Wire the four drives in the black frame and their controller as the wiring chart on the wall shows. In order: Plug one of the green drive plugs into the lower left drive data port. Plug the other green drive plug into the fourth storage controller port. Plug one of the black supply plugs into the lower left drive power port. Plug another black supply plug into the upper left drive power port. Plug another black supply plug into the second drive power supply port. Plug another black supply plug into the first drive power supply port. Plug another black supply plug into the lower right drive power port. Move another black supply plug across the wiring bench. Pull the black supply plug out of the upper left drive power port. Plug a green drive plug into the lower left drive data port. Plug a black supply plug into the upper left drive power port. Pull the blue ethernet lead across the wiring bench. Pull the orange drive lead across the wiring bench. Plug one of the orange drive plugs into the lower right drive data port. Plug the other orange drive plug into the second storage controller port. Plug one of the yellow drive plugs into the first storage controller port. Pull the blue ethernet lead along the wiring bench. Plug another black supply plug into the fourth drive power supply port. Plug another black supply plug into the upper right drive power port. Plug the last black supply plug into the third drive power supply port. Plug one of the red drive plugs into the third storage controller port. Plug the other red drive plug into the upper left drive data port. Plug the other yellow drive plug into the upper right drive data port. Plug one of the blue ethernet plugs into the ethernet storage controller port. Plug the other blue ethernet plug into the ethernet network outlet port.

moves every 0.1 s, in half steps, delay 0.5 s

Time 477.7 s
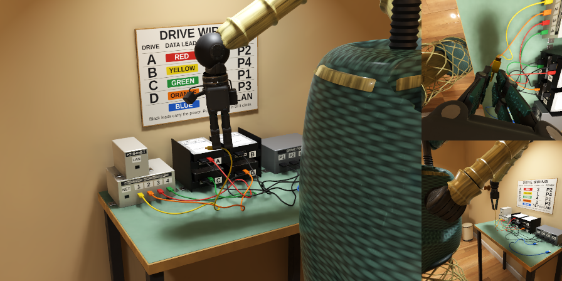C518 R503600561508600500505500600013e599484584

R558526586501564496500e547506502
R545532589501556498500e531512508
R529540591501548498500e511520517
R501552587499532497500e479532529
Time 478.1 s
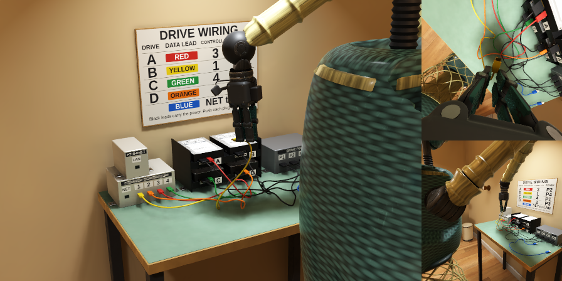C518 R520602578507600494553501585013e617482584

R476562577499516497500e453542539
R467560562500506500500
R473552545502502501500
R484538528
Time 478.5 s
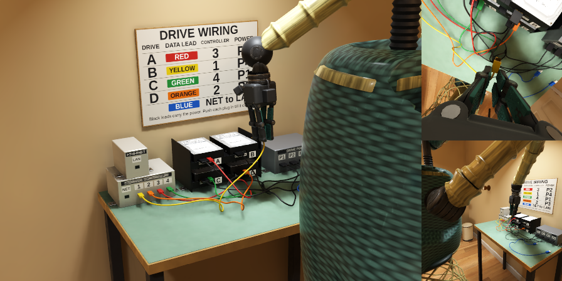C518 R532608597505599490585501553013e628484585

R489524517
R493512507
hold
hold
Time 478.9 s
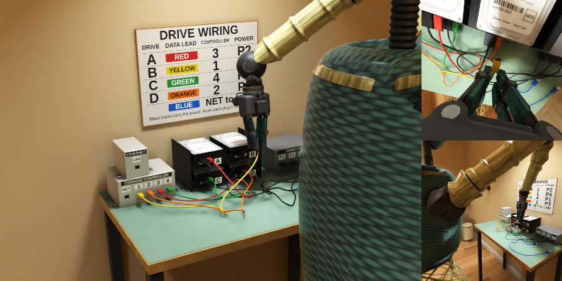C518 R528620612505599488591500542013e621493593

hold
hold
hold
hold
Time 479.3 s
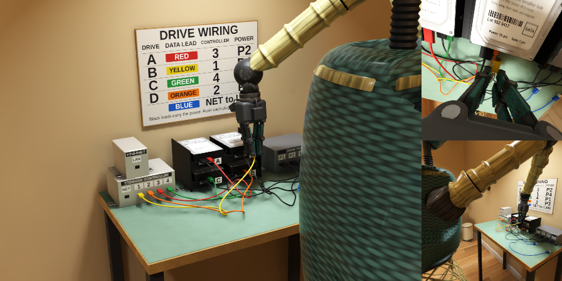C518 R526625616505599489591500542013e617496595

hold
hold
hold
R500500500
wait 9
R496500507
R491500513
R492504512
R494506506
R495506504
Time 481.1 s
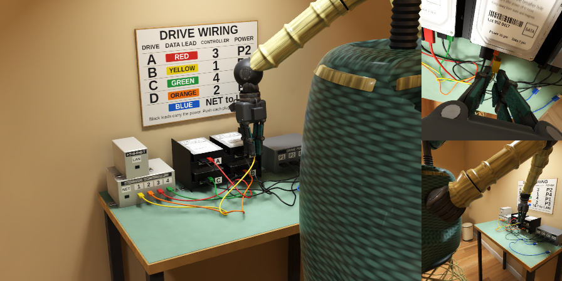C518 R526625616505599489590500543013e617496595

R497504505
R498502506e504508505
R500500507
R496500509
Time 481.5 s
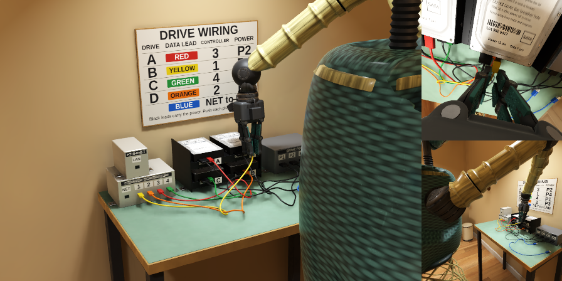C518 R525625618505599489590500543013e615497596

R493500510
R492500512
R494500513
hold
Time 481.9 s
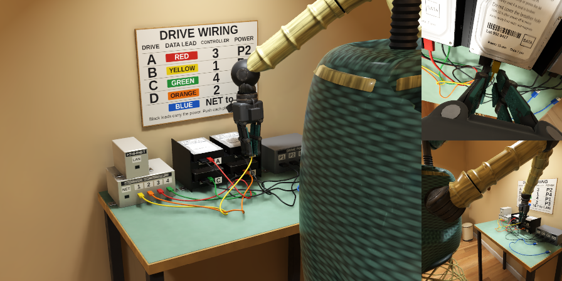C518 R524626618505599489590500543013e615499597

hold
hold
R497498508
R495498508
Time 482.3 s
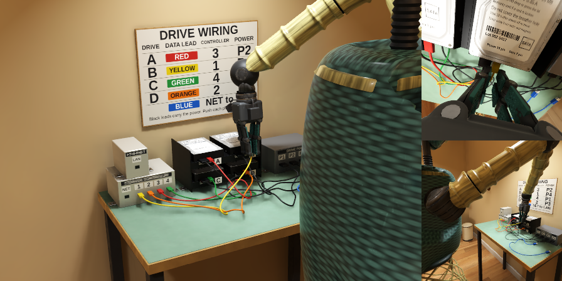C518 R524626619506599488590500543013e614499597

hold
R495498508
R496498509
hold
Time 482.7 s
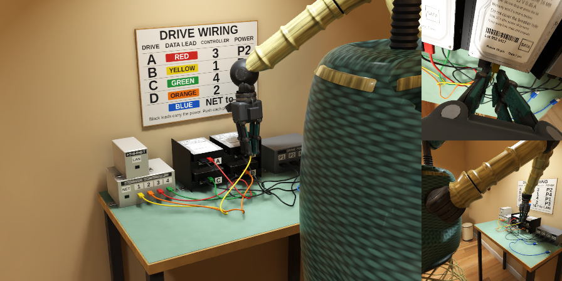C518 R524626620505599488590500543013e614500597

hold
R493498510
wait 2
R498500503
R500500500503500502510
R501500498502500501506
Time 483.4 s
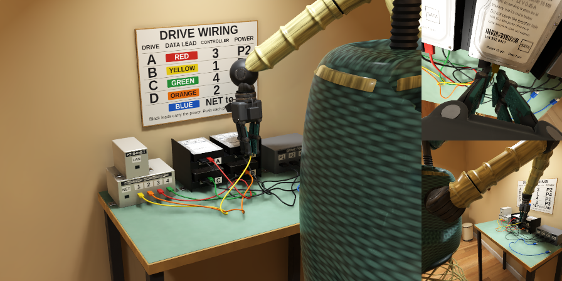C518 R524626620506599488590500543013e614500597

hold
hold
R500498500
R500488500
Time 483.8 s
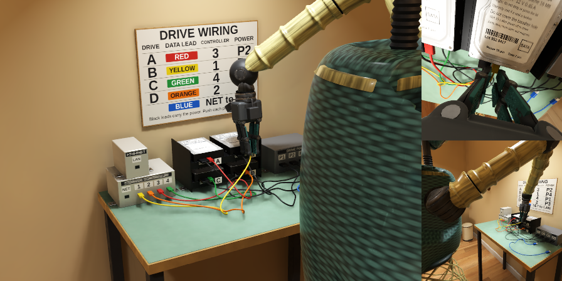C518 R524626620506599488591500542013e614499597

R498480499
R499484497
hold
hold
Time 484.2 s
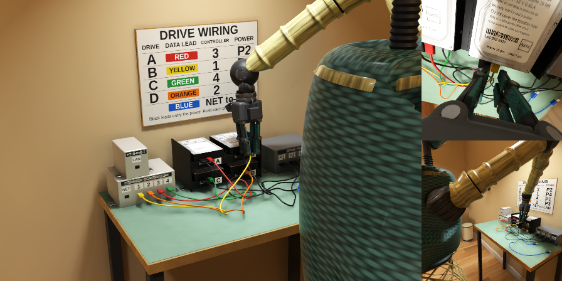C518 R524626620505599489590500543019e614499597

hold
hold
hold
hold
